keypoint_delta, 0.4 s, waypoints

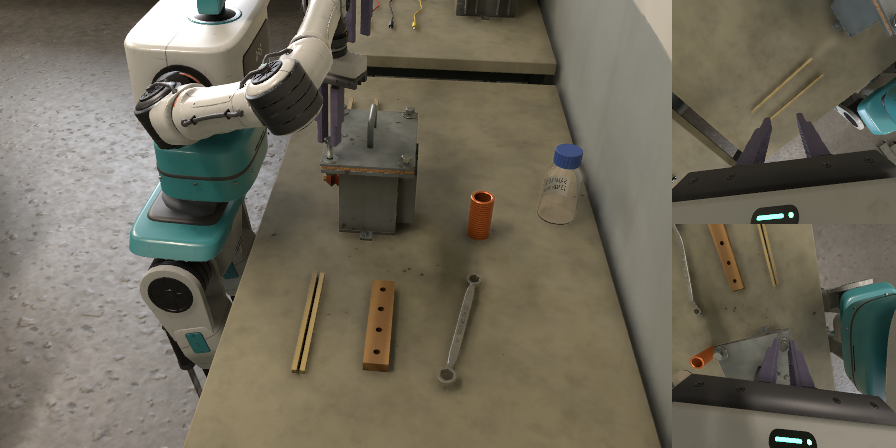R -15 665 1190, 0 100 0, -87 0 49, 16. L 50 650 1666, 0 100 -1, -63 -1 -77, 47. Base. Camera 1784, 0 59 81, 100 0 0

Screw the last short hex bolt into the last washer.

R500510500487500508515500492 L500500500 B500500500
